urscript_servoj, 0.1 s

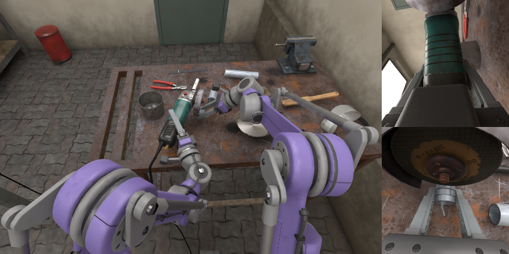R joints 7 31 114 46 76 95, 581 -85 19, 22 66 -72, 94 -34 -2, 35. L joints -34 26 153 -102 54 6, 494 33 96, 95 32 3, 1 6 -100, 59. Torso joints 279. Camera 33 -5 665, 59 -4 -80, -7 -100 0
servoj([0.1155, 0.5495, 1.9932, 0.7972, 1.3235, 1.6514]) # right
rq_move(143) # right
servoj([-0.5998, 0.4453, 2.6737, -1.7721, 0.9425, 0.1124]) # left
rq_move(65) # left
set_torso([0.279])

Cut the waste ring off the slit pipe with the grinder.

servoj([0.1129, 0.5530, 1.9993, 0.7886, 1.3181, 1.6530]) # right
rq_move(174) # right
servoj([-0.5998, 0.4445, 2.6727, -1.7829, 0.9440, 0.1334]) # left
rq_move(95) # left
